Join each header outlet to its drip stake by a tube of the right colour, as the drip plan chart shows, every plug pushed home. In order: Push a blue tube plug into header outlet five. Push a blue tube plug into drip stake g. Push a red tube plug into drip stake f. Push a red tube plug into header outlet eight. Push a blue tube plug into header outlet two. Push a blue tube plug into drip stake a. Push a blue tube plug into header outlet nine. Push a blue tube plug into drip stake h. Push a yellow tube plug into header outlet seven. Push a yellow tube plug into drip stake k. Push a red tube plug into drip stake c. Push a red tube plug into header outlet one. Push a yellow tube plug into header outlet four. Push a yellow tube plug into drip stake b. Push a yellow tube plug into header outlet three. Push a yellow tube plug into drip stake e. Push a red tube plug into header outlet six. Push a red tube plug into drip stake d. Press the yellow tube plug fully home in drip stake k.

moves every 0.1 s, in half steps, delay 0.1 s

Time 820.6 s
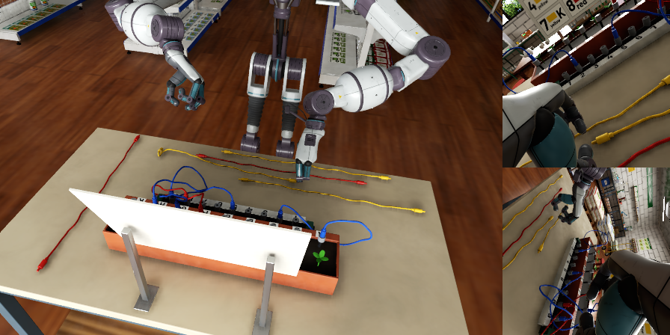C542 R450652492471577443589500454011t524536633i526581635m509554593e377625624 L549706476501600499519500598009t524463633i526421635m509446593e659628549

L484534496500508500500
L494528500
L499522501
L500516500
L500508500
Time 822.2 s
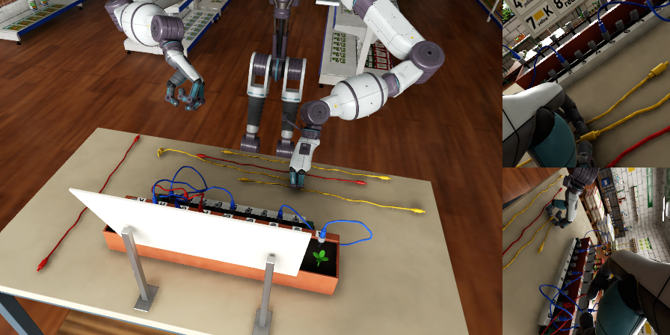C542 R450652492471577443589500454011t524536633i526581635m509554593e377625624 L546713476500600499524501597000t524457634i527428635m509446593e655633549

Lt502487493i502512493m500501496
Lt502487493i503513493m500500496
Lm500500496
Lm500500496
Lt502488495i501512494m500500496
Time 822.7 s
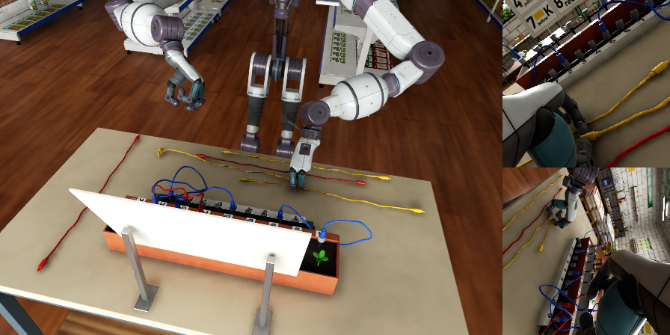C542 R450652492471577443589500455011t524536633i526581635m509554593e377625624 L546714476500600499524501597000t524455632i529429635m509446587e656633549

Lm500500496
hold
Li501513494m500500496
hold
hold
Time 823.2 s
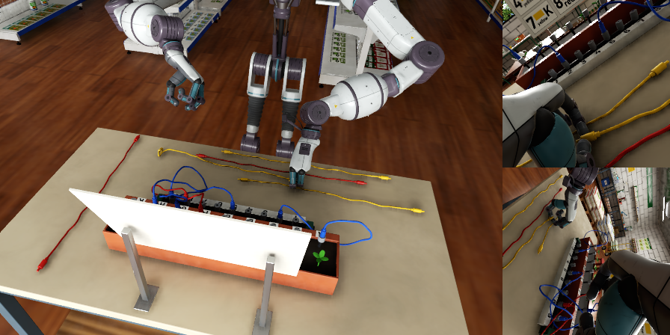C542 R450652492471577443589500454011t524536633i526581635m509554593e377625624 L546714476500600499524501597000t524455632i528429635m509446582e656633549

R506498500 L500496500t502487494m500499498
R516494501 L499488501501500501500e501488496
R528488499 L494470500502500504500e506480494
R538486500 L489452500503500508500
R545486502 L483446500506502517500
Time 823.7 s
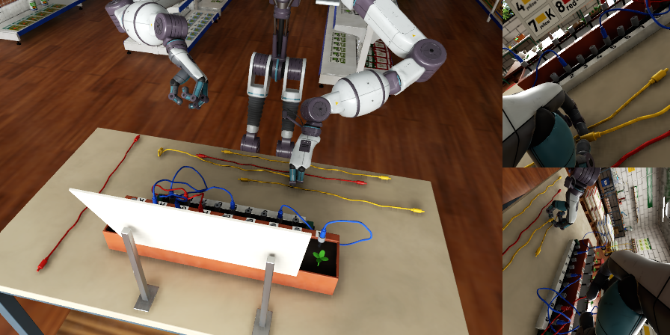C542 R454650492471577443589500454011t524536633i526581635m509554593e378625622 L545709476498600500524501597000t523455632i528429635m509445579e656630548

R548482502 L477442501509504525500
R551482502 L476444499512504531500
R551484502 L475450501515504534500
R550484500 L475454501515504536500
R548482499 L474454498514504538500e519484509
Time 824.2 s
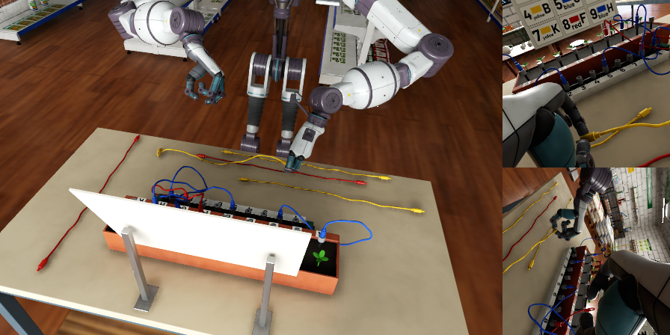C542 R467645493471577443589500454011t524536633i526581635m509554593e382628614 L537694477474596510527498596000t523455632i528429635m509445579e661626550

R550482500 L473454499514504538500
R548482502 L472454501514504538500
R550484503 L470462502515504536500
R550482500 L469464501515504536500
R548482499 L463466501514504538500
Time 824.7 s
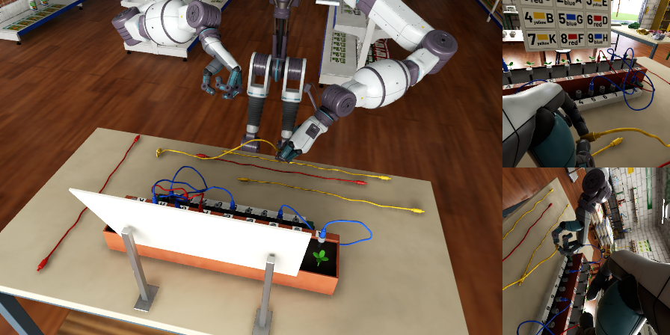C542 R480641493471577443589500454011t524536633i526581635m509554593e388631604 L528682478445581523532495595000t523455632i528429635m509445579e664624552

R550482500 L463468501512504536500
R547482500 L462468502512504536500
R545484499 L462468502515504536500
R540494496 L459472502515504536500
R531502488 L458472501512504536500
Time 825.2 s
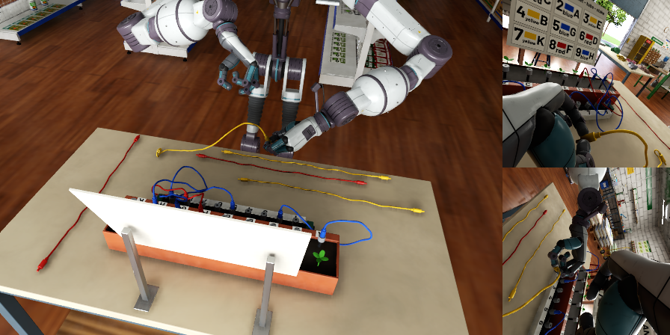C542 R492636493471577443589500454011t524536633i526581635m509554593e396632593 L517672479424555534538495592000t523455632i528429635m509445579e662629552

R521510481 L459472502512504536500
R515516478 L459472502515504536500
R512520476 L458470504515504536500
R511520474 L456472505514504538500
R511520474 L459474505514504535500
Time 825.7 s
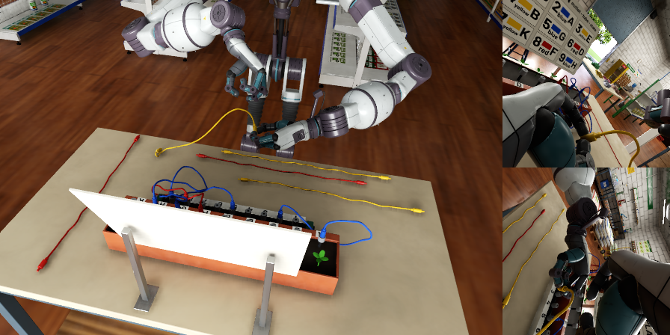C542 R497640487471577443589500454011t524536633i526581635m509554593e401635588 L506662479412524542543497590000t523455632i528429635m509445579e651647556

R512520476 L463476504512502531500
R511520477 L472480504508502524500e457548517
R511518480 L480490503506502517500e469532512
R508514483t500500501
R505508489 L496498502502500504500
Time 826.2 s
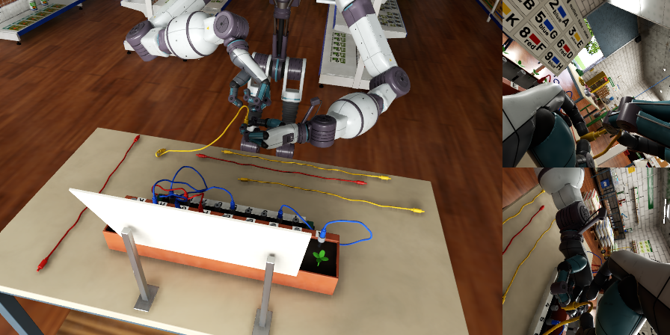C542 R500645481471577443589500454012t524535633i526581635m509554593e405637585 L499656480411501545545500589000t523455632i528429635m509445579e639662560

hold
hold
hold
Rt500501499 L500500500
hold
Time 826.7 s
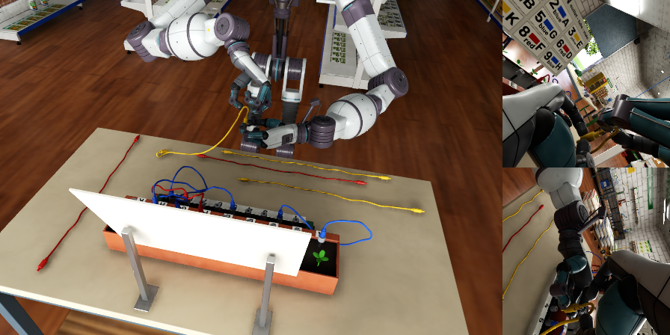C542 R501645480471577443589499454013t524534634i526581635m509554593e406638584 L498656480411500545545500589000t523455632i528429635m509445579e638663561

hold
hold
hold
hold
Rt500501500
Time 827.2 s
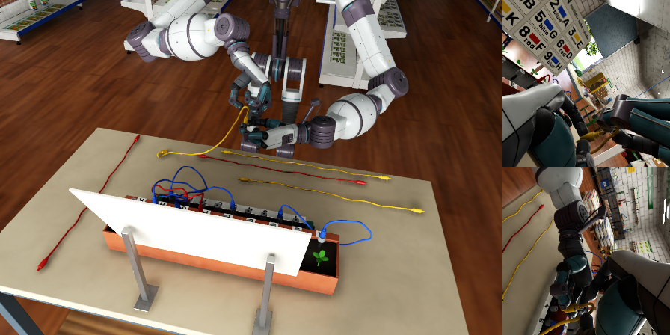C542 R501645480471577443589500454012t524535633i526581635m509554593e406638585 L498656480411500545545500589000t523455632i528429635m509445579e638663561

hold
R500508497496498502500
R501518496490498504500t500502500
R501530493482498505500
R501536490475498506500e495530531
R501534490476498505500
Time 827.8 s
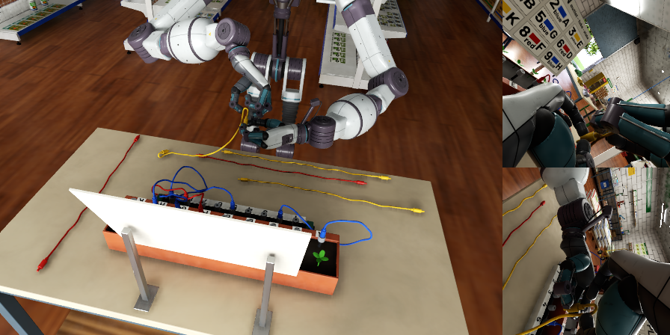C542 R501649479470572437590498455012t524535633i526581635m509554593e406641587 L498656480411500545545500589000t523455632i528429635m509445579e638663561

R501528493482498505500
R501520496489498503500t500500499
R500512497m499501502
Rm499501503
hold
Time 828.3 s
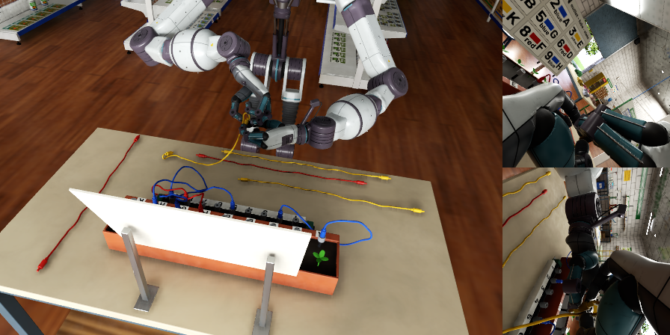C542 R501653477469562427590495457011t524535633i526581635m509554591e406645592 L498657480411500545545500589000t521454632i528429636m509445579e638663561

Rm500501504
hold
Rm501501505
hold
Rt500502500i500497500m500501503
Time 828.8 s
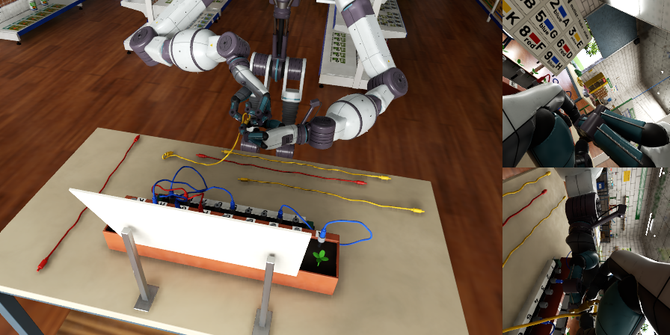C542 R501653477469562427590495458012t524535633i526581635m508554591e405645592 L498656480411500545545500589000t521454632i528429636m509445579e638663561

Rt500505501i500495500m500500501
Ri500495500
Ri501495500m500500501
Ri501495500
Rt500503499i501495500
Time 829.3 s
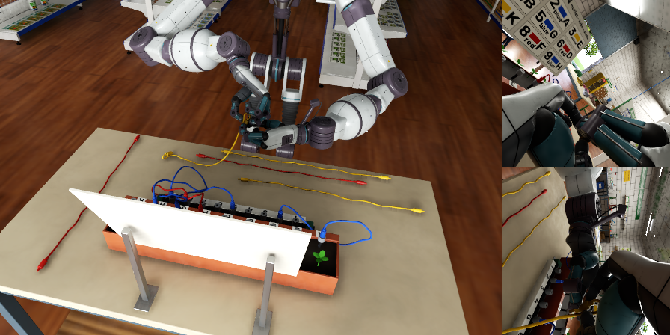C542 R501653477469562427590495458006t524539634i526576636m509554591e405645592 L498656480411499545545500589000t521454632i528429636m509445579e637663561

Rt500504499i500500499
Rt500505499
Rt500501499i500498499
Rt501506496i501492497m500500499
Rt501511494i502486494m500500497
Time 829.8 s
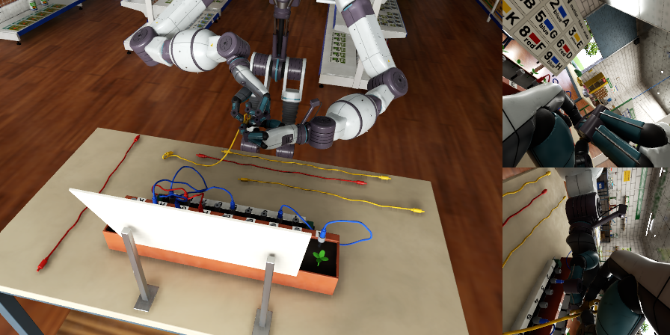C542 R501653477469562427590495457003t524541634i527575635m509554591e406645592 L498656480411500545545500589000t521454632i528429636m509445579e638663561

Rt502515492i503484492m500500496
Rt502515493m500500496 Li502514492m500499499
Rt502515493m500500496
Rm500500496
Rt502515492i502487494m500500497
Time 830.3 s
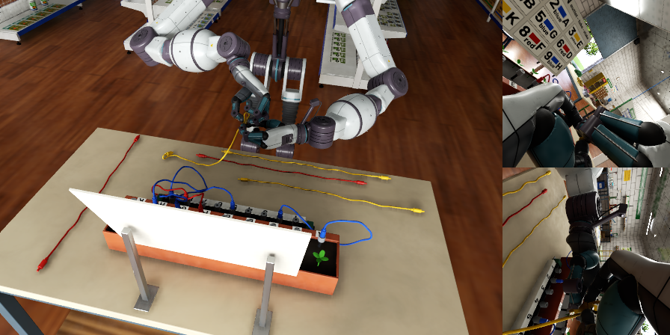C542 R501653477469562428590495457000t524542633i527569634m509554584e406645592 L498656480411500545545500589000t520454632i527429636m509444578e638663561

Rm500501497
R500500500t502515493
Rm500501498
hold
hold
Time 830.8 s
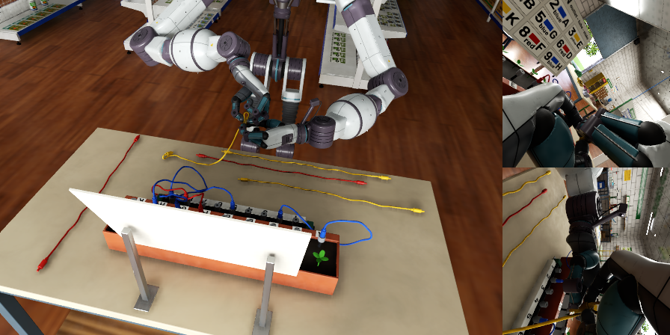C542 R501653477469562428590495457000t524542633i527569634m509555580e406645592 L498656480411500545545500589000t520454632i527429636m509444578e638663561

hold
R500500500
hold
hold
hold
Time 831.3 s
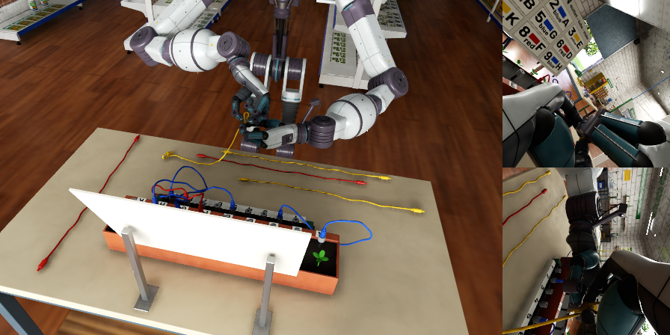C542 R501653477469562428590495457000t524542633i528569634m509555579e406645592 L498656480411500545545500589000t520455632i527429636m509444578e638663561

R500500500
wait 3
Rt502516492m500501500
Rt501511494i501493496m500500503
Rt501501499i500504500m500498508
Rt500494499i498511501m500499509
Rt500493500i498512501m500500508
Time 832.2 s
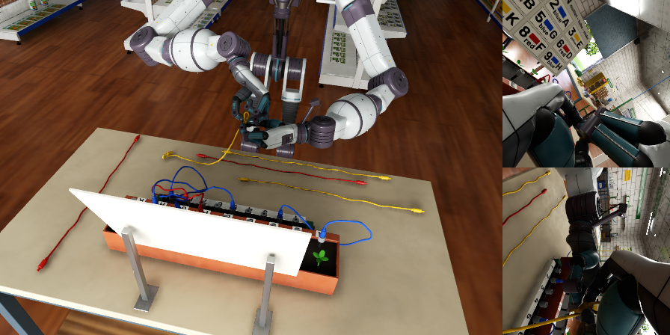C542 R501653477469562428590495457001t524542633i527571634m509554584e406645592 L498656480411500545545500589000t521455632i527429636m509444578e638663561

Rt500492500i499510501m500501510
Rt500497501i499504501m500501510
Ri500500501m500501509
Rt500501500i500499500
hold
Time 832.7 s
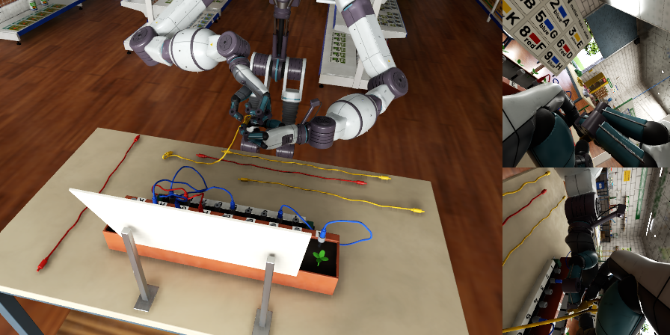C542 R501652477469562427590495457013t524535634i526582636m509554596e405645592 L498656480411500545545500589000t521455632i527429636m509444578e638663561

Rm499501501
R500502500503500500500
R500500503507500498500m499500500
R500488506513502498500
R499478507520502497500m500500499
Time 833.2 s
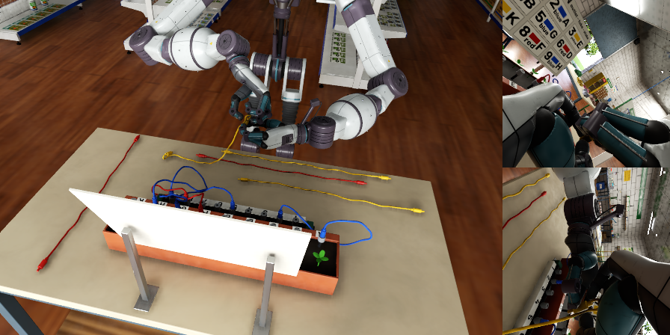C542 R501652478470564430590495457012t524535633i526581635m508555596e405644591 L498656480411500545545500589000t521455632i527429636m509444578e638663561

R500470508521502495500
R499470507520504497500m501500498
R500476506517502497500
R500482503511502497500
R499492501m500500499
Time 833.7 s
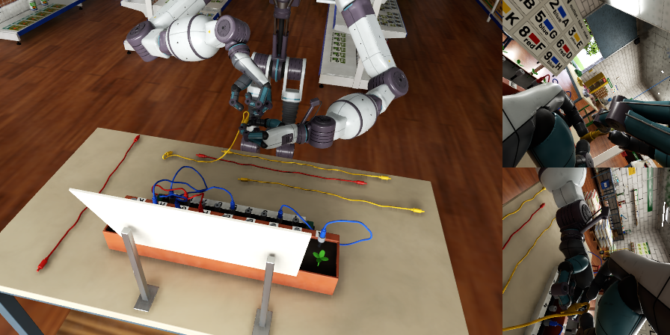C542 R501646480471576442589500455012t524535633i526581635m509555594e406638585 L498656480411500545545500589000t522455632i527430636m509444578e638663561

hold
hold
hold
R500506497499500507500
R501514496498498514500
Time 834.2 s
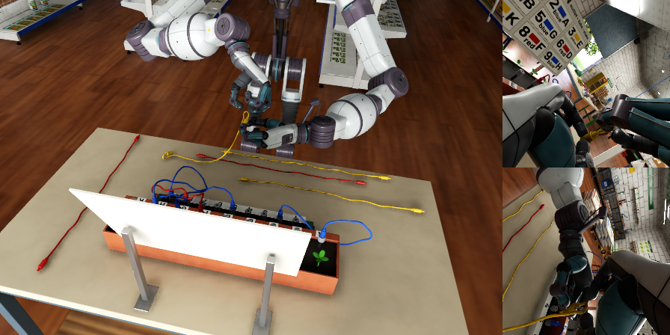C542 R501645480470576443589500454012t524535633i526581635m509555593e406637584 L498656480411500545545500589000t522455632i527430636m509444578e638663561

R501522493493498521500
R503528491491498527500
R503532491491498530500
R501530493492498528500
R500524494494498524500
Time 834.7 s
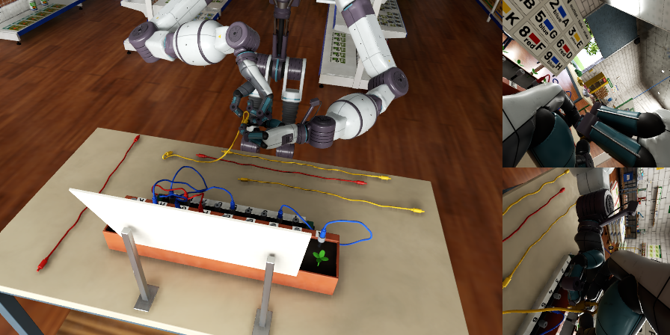C542 R500652478456564437588517456012t524535633i526581635m509555593e409637581 L498656480411500545545500589000t522455632i527430636m509444578e638663561

R500520494496498518500m500500501
R500514497
R500510500499500504500
Rm500500503
hold
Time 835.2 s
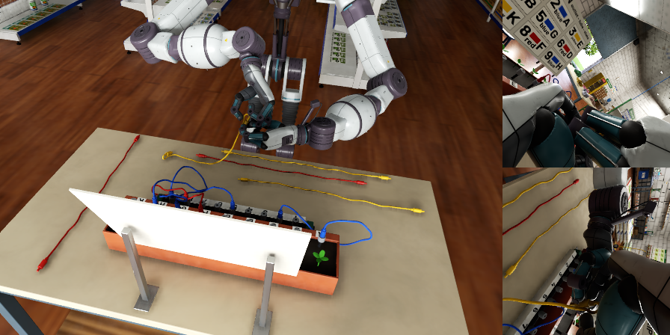C542 R500653477450557435586524456012t524535633i526581635m509554591e411637579 L498657480411499545545500589000t521455632i527429636m509444578e637664562

Rt500501500i500498500
Rt500504500i501495500m500501502
hold
Ri501495500
Rt500502500i500495500
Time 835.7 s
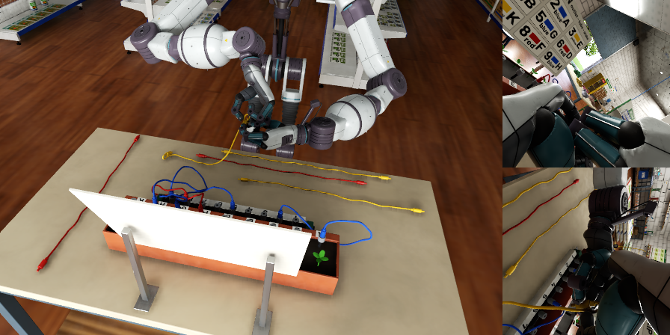C542 R500653477450557435586524456007t524538633i526576635m509554591e411637579 L498656480411499545545500589000t521455632i527429636m509444578e637664562

Rt500502500i500498500
Rt500503500i500501500
Rt500504500
Rt500505500
Rt501505500
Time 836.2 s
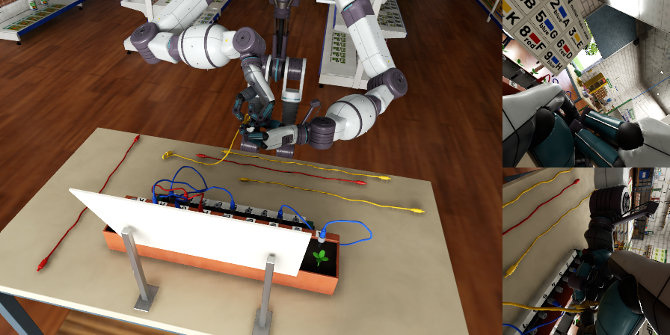C542 R500654477450557435586525456004t524540634i526576636m509554591e411637579 L498656480411499545545500589000t521455632i527429636m509444578e637664561

Rt501501499
Rt501503497i501496498m500500501
Rt502509495i502491496m500500498
Rt502515493i503486494m500500496
Rt502515493i502487494m500500496
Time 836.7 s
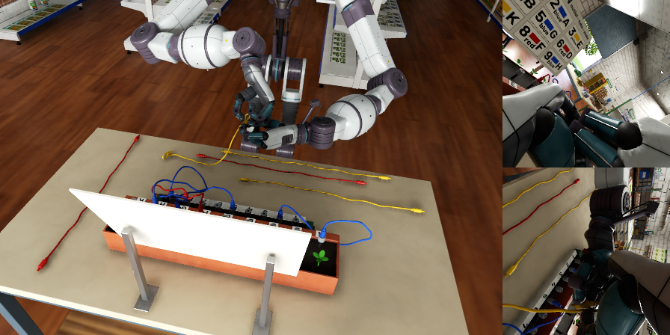C542 R500654477450557435586525456000t524543633i527573634m509554588e411637579 L498656480411499545545500589000t521455632i527430636m509444578e637664561

Rt502515493i502488494m500500496
Rm500500496
R499506501m500500497
Ri502489495m500500497
Rm500501497
hold
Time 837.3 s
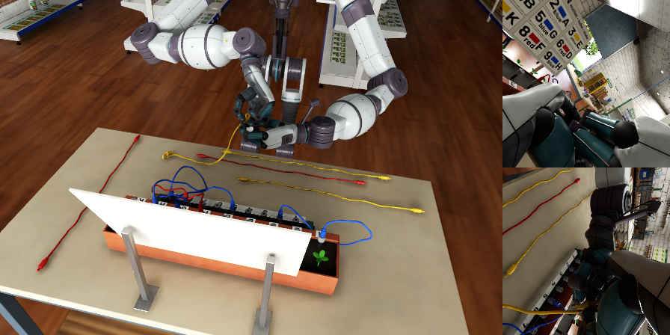C542 R500654477450557435586525456000t523545632i528570633m509555581e411637579 L498656480411500545545500589000t521455632i527430636m509444578e638663561

Rt503514493m500501498
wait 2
Rt503512495i502490496m500500501
Rt501503498i500498499m500499506
Rt501494500i499507501m500498510
Rt501490501i498510502m500500508
Rt501490501i498511502m500501510
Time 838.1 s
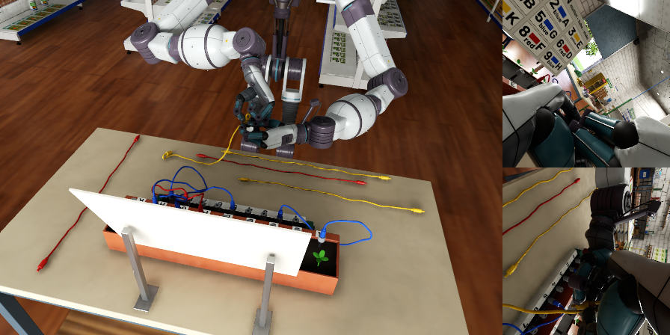C542 R500654477450557435586525456000t523544632i527572634m509554583e411637579 L498656480411500545545500589000t521455632i527430636m509444578e638663561

Rt500494501i499509501m500501511
Ri499507500m500501511
Rt500501500m499501509
Rt500501500i499504501m499502507
hold
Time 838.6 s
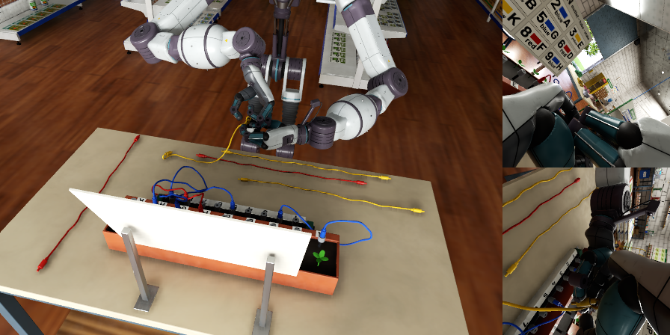C542 R500654477450557435586525455013t524535633i526582635m509554594e411637579 L499657480410499545545500590000t521455632i527429636m509444578e638663561

R501506501503500497500m500501504
R503500503504500493500
R500492506505500486500i500502500m500500502
R500482508506502476500i500501500
R499472510509502470500i500499500m500500501
